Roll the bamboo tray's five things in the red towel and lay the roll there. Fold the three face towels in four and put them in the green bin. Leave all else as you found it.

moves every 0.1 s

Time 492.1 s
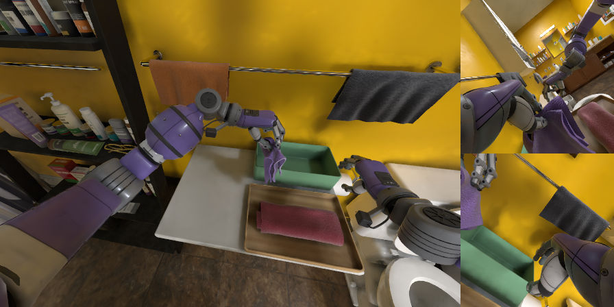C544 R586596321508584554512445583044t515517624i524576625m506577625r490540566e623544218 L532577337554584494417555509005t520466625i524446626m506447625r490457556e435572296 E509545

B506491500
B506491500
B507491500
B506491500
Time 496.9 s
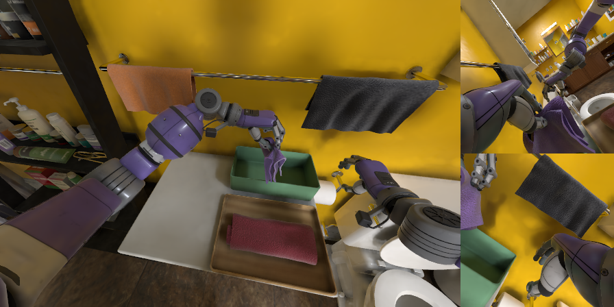C545 R587594319509584554513445583044t515517624i524576625m506577625r490540566e623542216 L532576335554584493417555510005t520466625i524446626m506447625r490457556e436571296 E509545

hold
B501499500
hold
hold
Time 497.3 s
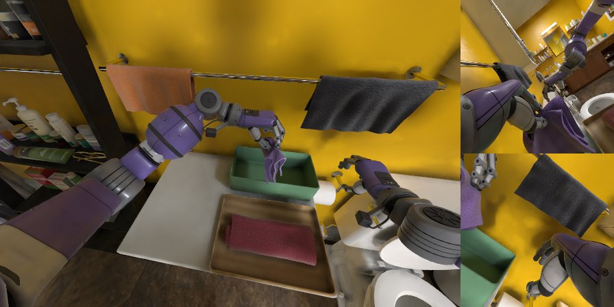C545 R587594319509584554513445583044t515517624i524576625m506577625r490540566e623542216 L532576335554584493417555510005t520466625i524446626m506447625r490457556e436571296 E509545

hold
hold
hold
hold
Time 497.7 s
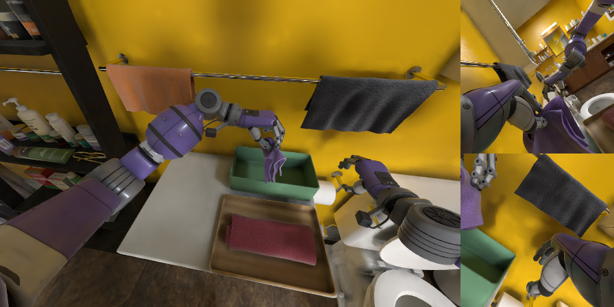C545 R587594319509584554513445583044t515517624i524576625m506577625r490540566e623542216 L532576335554584493417555510005t520466625i524446626m506447625r490457556e436571296 E509545

hold
hold
hold
hold
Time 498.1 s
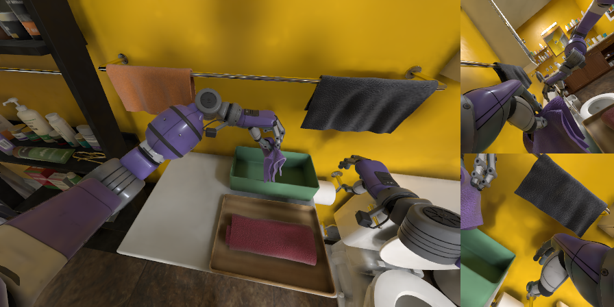C545 R587594319509584554513445583044t515517624i524576625m506577625r490540566e622542216 L532576335554584493417555510005t520466625i524446626m506447625r490457556e436571296 E509545

hold
hold
hold
hold
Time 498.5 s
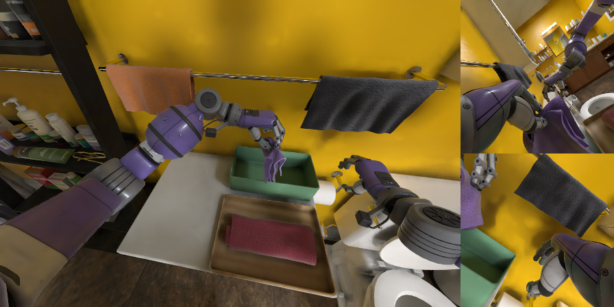C545 R587594319509584554513445583044t515517624i524576625m506577625r490540566e622542216 L532576335554584493417555510005t520466625i524446626m506447625r490457556e436571296 E509545

hold
hold
hold
hold
L501500502
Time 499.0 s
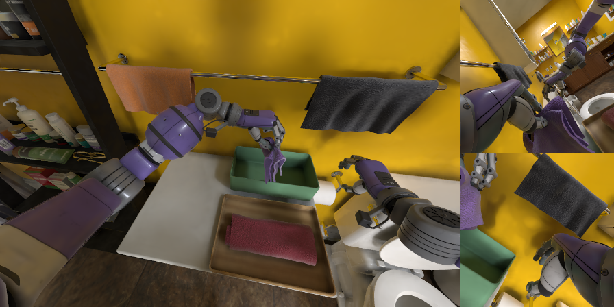C545 R587594319509584554513445583044t515517624i524576625m506577625r490540566e622542216 L532576335554584493417555510005t520466625i524446626m506447625r490457556e436571296 E509545

L502501504
L504502506500501500500
L506503508
L507504512500501500500
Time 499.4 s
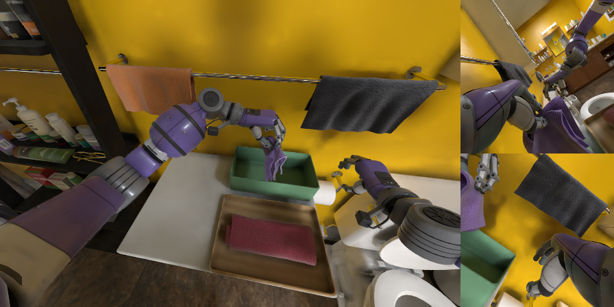C545 R587594319509584554513445583044t515517624i524576625m506577625r490540566e623542216 L534577338554584492417555511005t520466625i524446626m506447625r490457556e439570297 E509545

L508505515
L509506515501502500500
L510507514
L511508512
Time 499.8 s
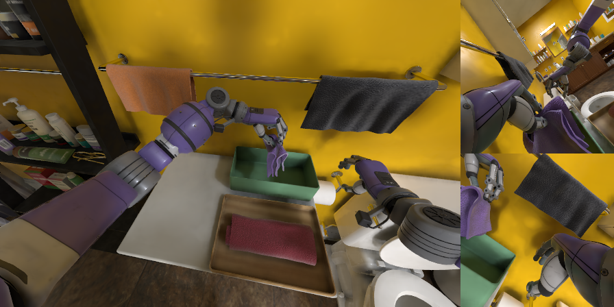C545 R587594319509584554513445583044t515517624i524576625m506577625r490540566e622542216 L537579343554584492417555513005t520466625i524446626m506447625r490457556e446568299 E509545

L511509508500501501500
L512512504
L513514502
L514516500
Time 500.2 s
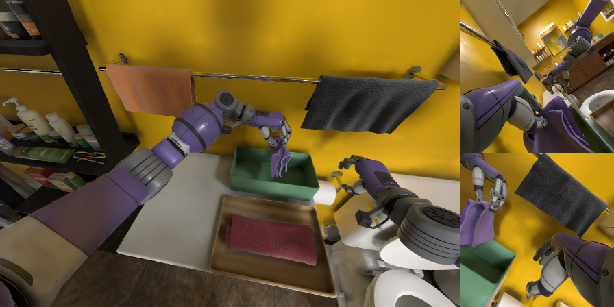C545 R587594319509584554513445583044t515517624i524576625m506577625r490540566e622542216 L542584346553584491417554514004t521466625i524446626m506447625r490457556e453567300 E509545

L514515498501500501500
L514515497
L513515498
L513514498
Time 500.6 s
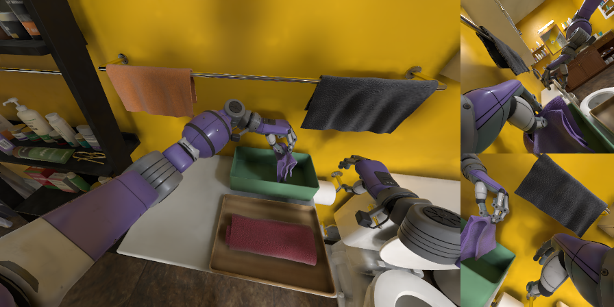C545 R587594319509584554513445583044t515517624i524576625m506577625r490540566e622542216 L548591345553585491417553514004t521466625i524446626m506447625r490457556e459568299 E509545

L513512498500500501500
L513511497
L512509498501500501500
L511508498501499501500
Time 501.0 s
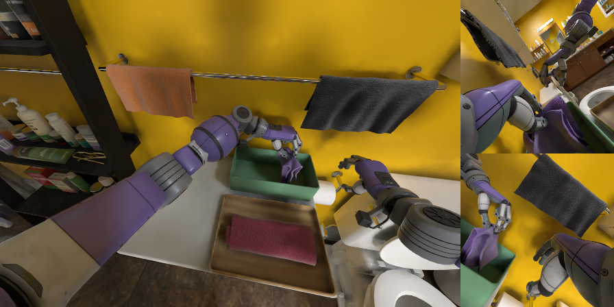C545 R587594319509584554513445583044t515517624i524576625m506577625r490540566e622542216 L554595344552585491416552514004t521466625i524446626m506447625r490457556e464568298 E509545

L512508498
L512508498500500501500
L510507499500500502500
L507506499
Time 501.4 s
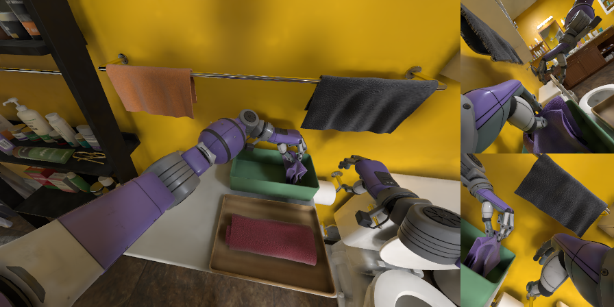C545 R587594319509584554513445583044t515517624i524576625m506577625r490540566e622542216 L558599343550586492415551514004t521466625i524446626m506447625r490457556e468567297 E509545

L502506500501500502500
L496506501
L492505501
L488504502500500502500
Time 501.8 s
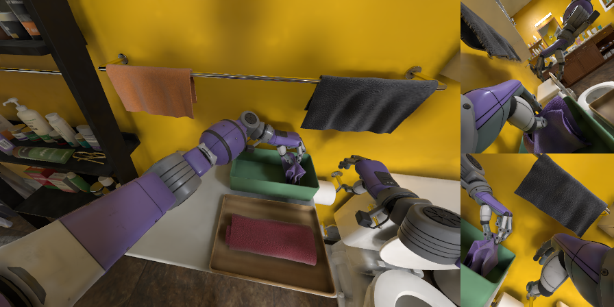C545 R587594319509584554513445583044t515517624i524576625m506577625r490540566e622542216 L557601344549587492414549514004t521466625i524446626m506447625r490457556e468568297 E509545

L486504502
L485504503500500502500
L485505502500501502500
L485505502500501503500e488499503
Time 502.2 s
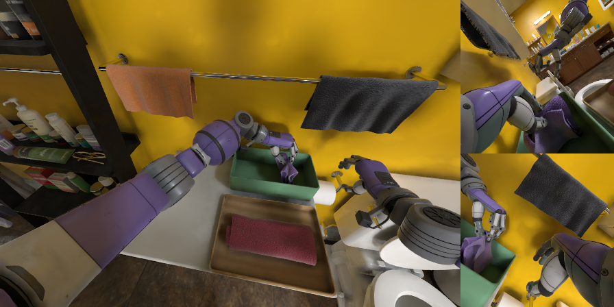C545 R587594319509584554513445583044t515517624i524576625m506577625r490540566e623542216 L551603345546589493413546515004t520466625i524446626m506447625r490457556e464569297 E509545

L486506502500500503500e488500502
L486506502501500502500
L486507502501500502500
L486508502500500503500
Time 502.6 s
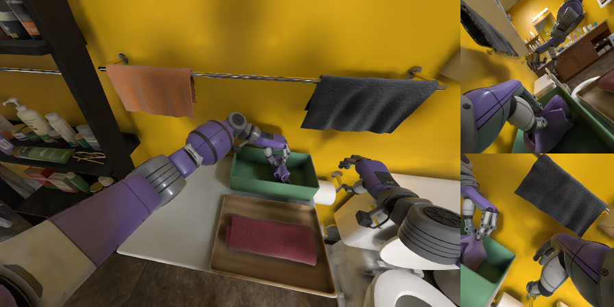C545 R587594319509584554513445583044t515517624i524576625m506577625r490540566e622542216 L545606346543590493411543515004t520466625i524446626m506448624r490457556e459570298 E509545

L487508502500500504500
L487508502501500504500
L486508503501500503500
L486508503500501503500
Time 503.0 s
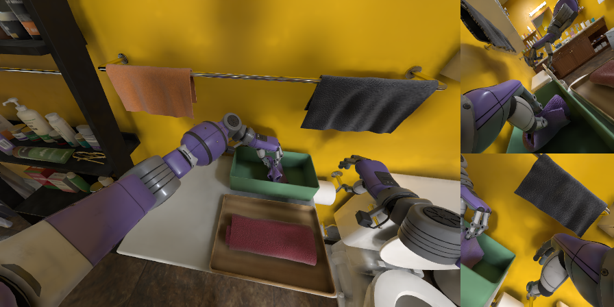C545 R587594319509584554513445583044t515517624i524576625m506577625r490540566e622542216 L539609346538592494409539515004t520467625i524446626m506448624r490457556e456570298 E509545

L487509502500500504500
L488509502501500504500
L488509502501500504500
L489508502501500504500
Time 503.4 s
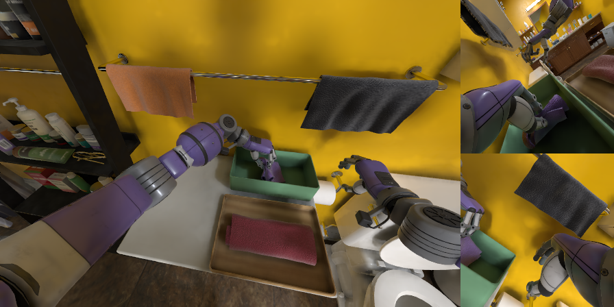C545 R587594319509584554513445583044t515517624i524576625m506577625r490540566e622542216 L534613348533594495407534516004t520467625i524446626m506448624r490457556e454570298 E509545

L489509502500500505500
L488509502500500505500
L488509502501500505500
L489508501501500505500
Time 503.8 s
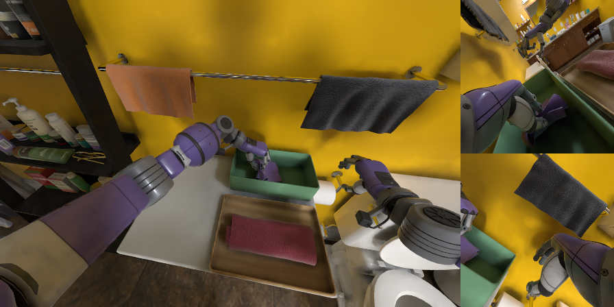C545 R587594319509584554513445583044t515517624i524576625m506577625r490540566e622542216 L529617348527596496405527515004t520467625i524446626m506448624r490457556e452570298 E509545

L490508501501500504500
L489507502501500504500
L489507502501500505500
L490506502501501505500
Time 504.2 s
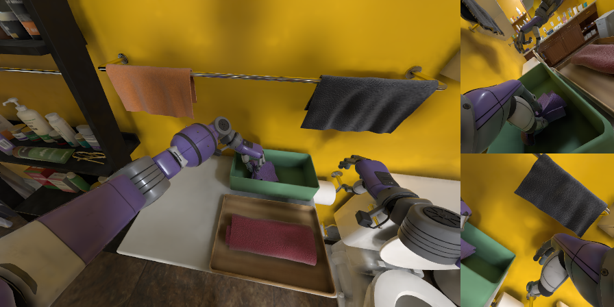C545 R587594319509584554513445583044t515517624i524576625m506577625r490540566e622542216 L524620349521598497403521516004t520467626i524446626m506448624r490457556e450570298 E509545

L490506501500501505500
L491506501500500504500
L493505501501500503500
L495503501501500502500
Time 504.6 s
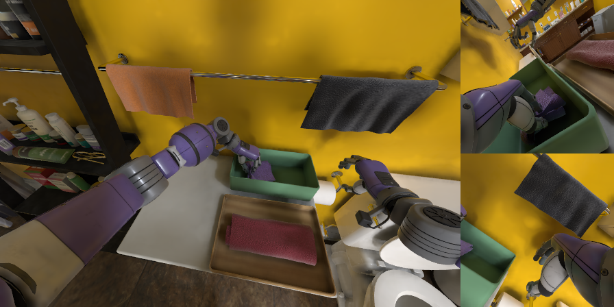C545 R587594319509584554513445583044t515517624i524576625m506577625r490540566e622542216 L520622350516599497403516516004t520467626i524447626m506448624r490457556e449570298 E509545

L497502501500500502500
hold
hold
hold
L499500500500500501500t497479493i498509497m500505498
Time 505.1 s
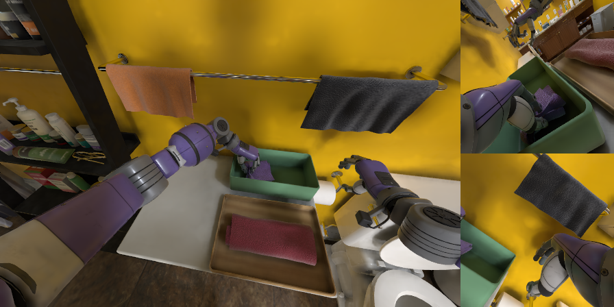C545 R587594319509584554513445583044t515517624i524576625m506577625r490540566e622542216 L519623350514599498402514516004t520467626i524447626m506448624r490457556e449570298 E509545

L499500500501500503500t496490496i499499499m500496500r500501504
L499500500501500505500t495503498i500489499m500487501r500500507
L499500501501500505500t495507499i500486500m500485501r500502509
L499500501501500506500t496509499i499487499m500487501
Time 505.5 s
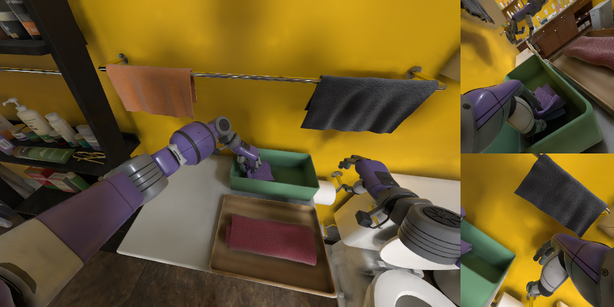C545 R587594319509584554513445583044t515517624i524576625m506577625r490540566e623542216 L519623350508600499402508516018t516470624i524437625m506437625r490458563e450569299 E509545

L499500500501500506500i499493500m500493501e500493504
L499500499501500506500t499502500i500498500m500499500
L498500500501500506500t500499500
L498500500501500506500i500501500
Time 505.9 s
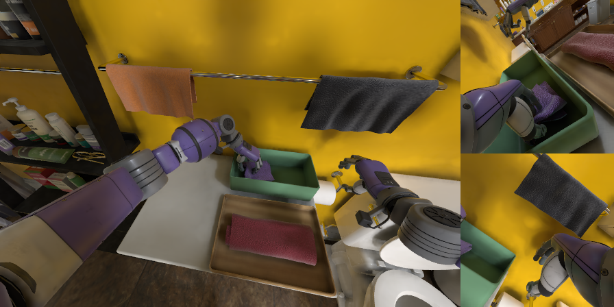C545 R587594319509584554513445583044t515517624i524576625m506577625r490540566e623542216 L518623350499600500401499517029t514476624i524431625m506431625r490459566e450566300 E509545

L498499501501500506500
L498500500501500506500
L498500500501500506500
L498500500501500506500
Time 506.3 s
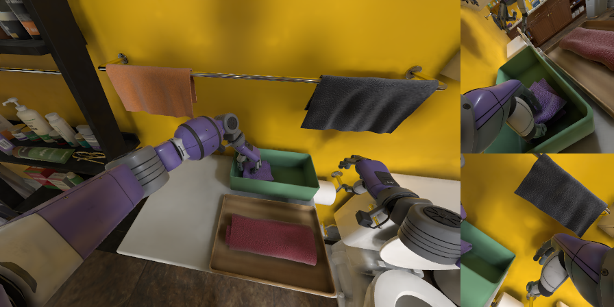C545 R587594319509584554513445583044t515517624i524576625m506577625r490540566e622542216 L516623350492600502402491516028t515474624i523431625m506431625r490459566e451565301 E509545

L498499501501500506500
L498499501501500505500
L498499500501500505500
L498500500500500505500
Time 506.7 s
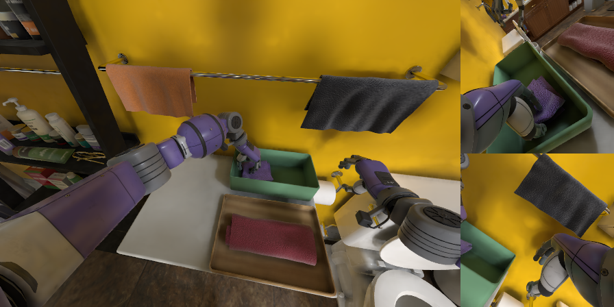C545 R587594319509584554513445583044t515517624i524576625m506577625r490540566e622542216 L515623351483598503403482516028t515474624i523431625m506431625r490459566e452563302 E509545

hold
L499500500500500502500
hold
hold
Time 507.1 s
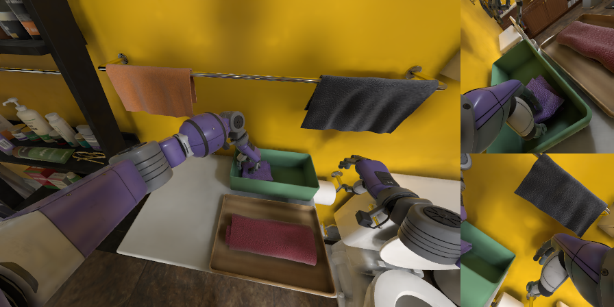C545 R587594319509584554513445583044t515517624i524576625m506577625r490540566e622542216 L515623351479598503404479516028t515474624i523431625m506431625r490459566e453562302 E509545

hold
L500499500t500504500i500497500m500496500
L500498500
L500495500i500497500
L501493500
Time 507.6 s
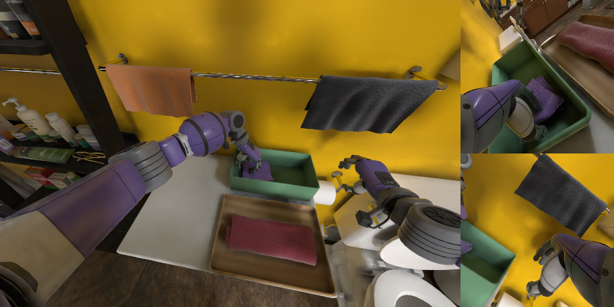C545 R587594319509584554513445583044t515517624i524576625m506577625r490540566e623542216 L515622350479598503404479516035t514478624i523428625m506428625r490459566e453562302 E509545

L501491500
L500489500
L500488500
L500487500500499499500
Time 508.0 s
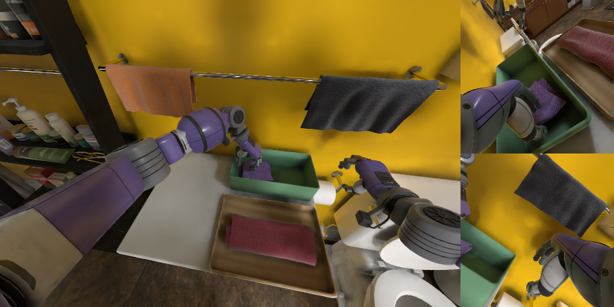C545 R587594319509584554513445583044t515517624i524576625m506577625r490540566e622542216 L515617351479598503404479516035t514478624i523428625m506428625r490459566e452561303 E509545

L501486500
L501484500500499498500
L502483499500498498500
L501483498499497498500
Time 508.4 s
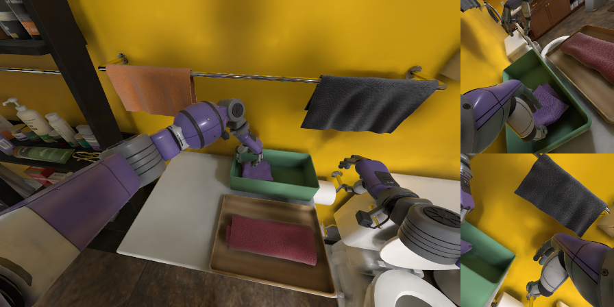C545 R587594319509584554513445583044t515517624i524576625m506577625r490540566e622542216 L515611350482598503403481514035t514478624i523428625m506428625r490459566e450559304 E509545

L501482498499497497500
L501482498499497497500
L501483498500495496500
L501484497500493495500e485498499
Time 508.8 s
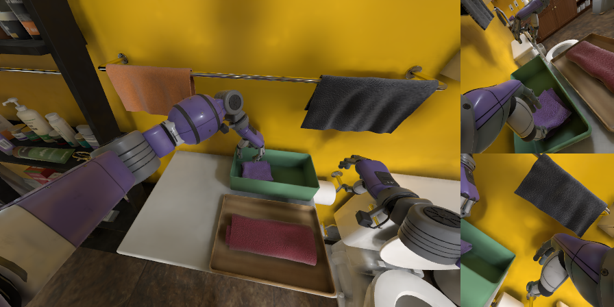C545 R587594319509584554513445583044t515517624i524576625m506577625r490540566e622542216 L516604350485599502402485510035t514478624i523428625m506428625r490459566e446558304 E509545

L500487494499491493500e481501497
L499489492499489492500
L499491492500487492500
L499491491501486491500
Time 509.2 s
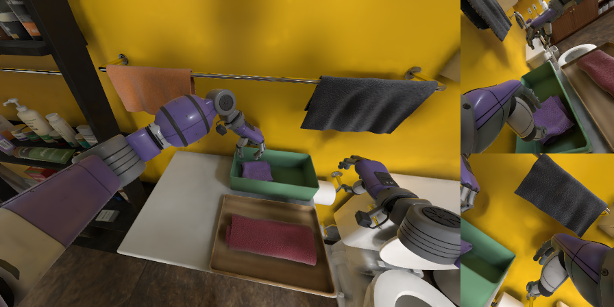C544 R587595324508584554513445583044t515517624i524576625m506577625r490540566e624543222 L517599351496600500400496492035t514478624i523428625m506428625r490459566e438561306 E509545

L499491490501486491500
L498491490501486491500
L499491491502486491500
L499492490503486491500
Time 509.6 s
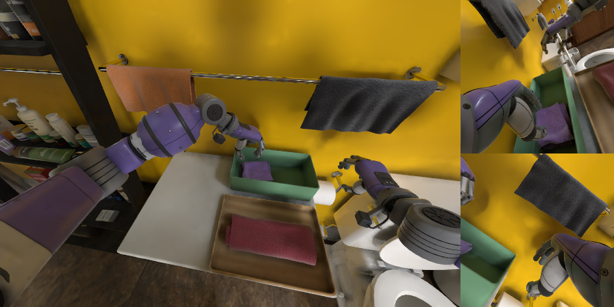C545 R587595319509584554513445583044t515517624i524576625m506577625r490540566e622542216 L516595343509600503404510472035t514478624i523428625m506428625r490459566e427564298 E509545

L499493491503488492500
L499494492502490494500
L500495495501493496500
L500497497501496497500
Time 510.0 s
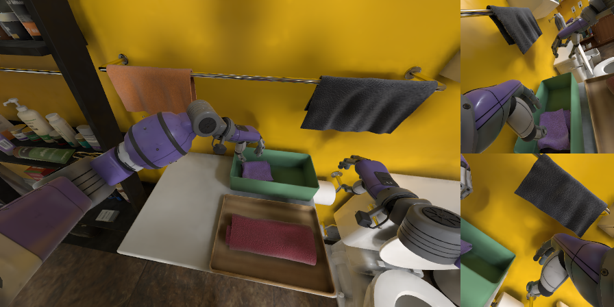C545 R587595319509584554513445583044t515517624i524576625m506577625r490540566e623542216 L516592340518598508411520459035t514478624i523428625m506428625r490459566e422567294 E509545

hold
hold
hold
L502502501t501495500i500505500m500505500
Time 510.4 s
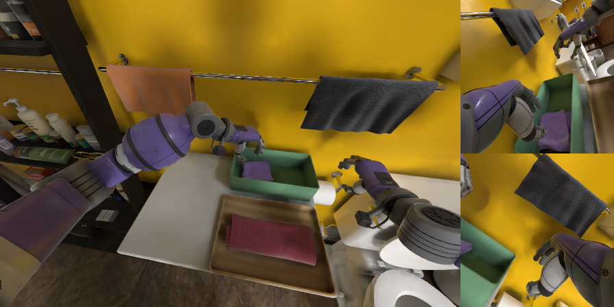C545 R587595319509584554513445583044t515517624i524576625m506577625r490540566e622542216 L516592340519598509412521458035t515478624i523428625m506428625r490459566e421568293 E509545

L504504501499501501500
L506508502499503502500m500505500
L508511504499504503500t500497500i500505500m500505500
L511514506499505504500t500497500m500505500
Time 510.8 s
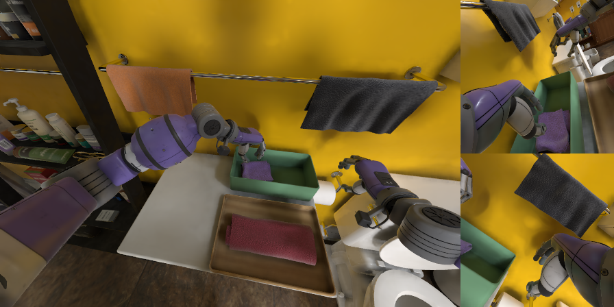C545 R587595319509584554513445583044t515517624i524576625m506577625r490540566e622542216 L519596341516598507409517462023t515473624i524434625m506435625r490459566e424568295 E509545

L514516506498505504500i500505500m500505500
L514517506498506505500t500497500i500505500m500505500
L514518506498506505500t500497500i500505500m500505500
L514517507499506505500t500497500i500505500m500505500
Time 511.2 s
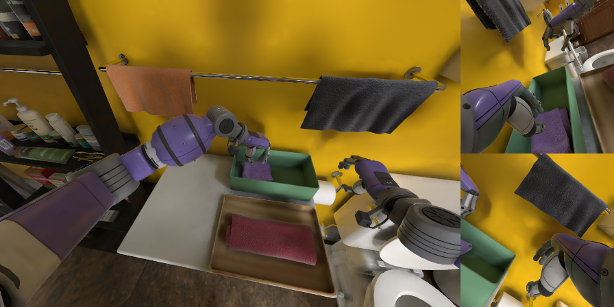C545 R587595319509584554513445583044t515517624i524576625m506577625r490540566e622542216 L525603343510600503405510469013t515469624i524440625m506441625r490459566e433568298 E509545

L514517507499506504500t500496500i500504500
L514516507499505504500
L514516506500505503500t499496500
L513515505500504503500t499496500
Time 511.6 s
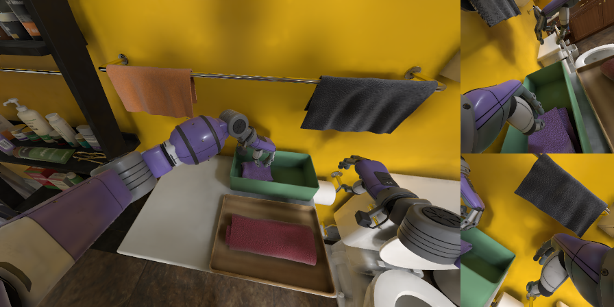C545 R587595319509584554513445583044t515517624i524576625m506577625r490540566e622542216 L530609345505600501403505476007t515466624i524444625m506443625r490459566e443567299 E509545

L512514505500504502500t500498499i500502499m500502499
L512514505500504502500t501495499i499504499m500504499r500500498
L512514505500503502500t500499500i500501500m500501500r500501500
L511513505500503501500t500496500i500501500m500501500r500500499
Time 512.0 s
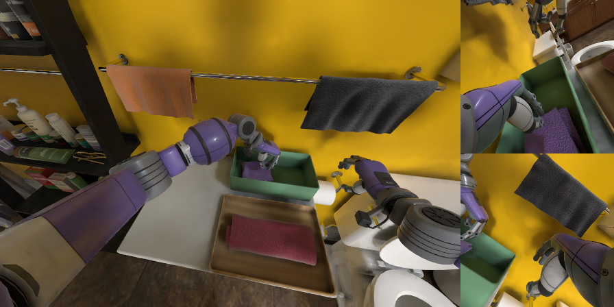C545 R587595319509584554513445583044t515517624i524576625m506577625r490540566e622542216 L535616348501600500402501482001t515462624i523446625m506446625r490460565e452567300 E509545

L510513504500503501500t500501501i501497501m500497501r500500501
L508512503500502501500r500500501
L505510502500501501500
L503509501
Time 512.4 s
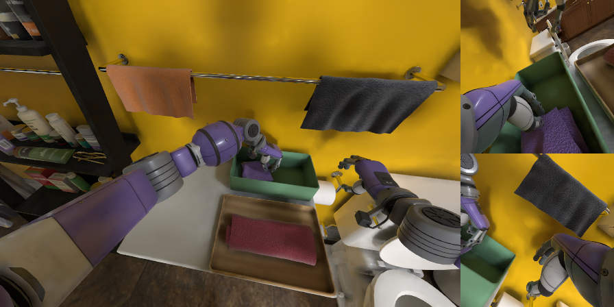C545 R587595319509584554513445583044t515517624i524576625m506577625r490540566e622542216 L538620349500600500401500485003t515462624i524444626m506443625r490460566e459567299 E509545

L501509501
L500509501
L501507500
L501507499
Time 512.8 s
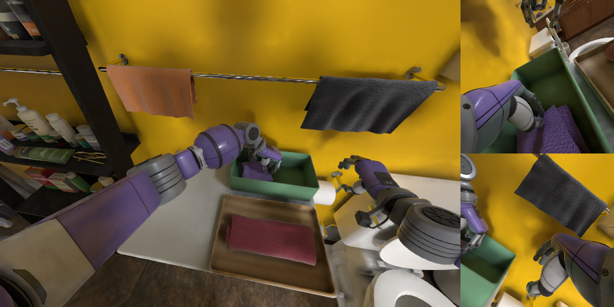C545 R587595319509584554513445583044t515517624i524576625m506577625r490540566e622542216 L539624349500600500401500485003t515462624i524443626m506443626r490460566e461568299 E509545

L500506500
L500504500
L500502500
L500502500
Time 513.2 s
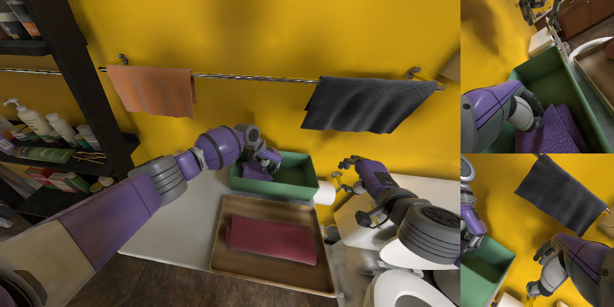C545 R587595319509584554513445583044t515517624i524576625m506577625r490540566e622542216 L539625349500600500401500485003t515462624i524443626m506443625r490460566e461569298 E509545

Lt500501500
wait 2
L499501499500501500500
L499501498i500500499
L498501497500502500500
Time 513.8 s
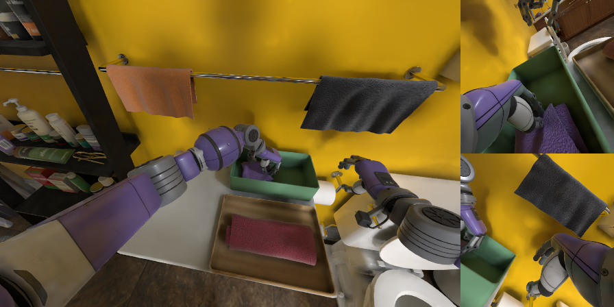C545 R587595319509584554513445583044t515517624i524576625m506577625r490540566e622542216 L538625349500600500401500486003t515462624i524444625m506444625r490460566e461569298 E509545

L498501495500502500500m501500500
L498500494500503500500
L497501494t500502501
L497501495500503500500i499501501
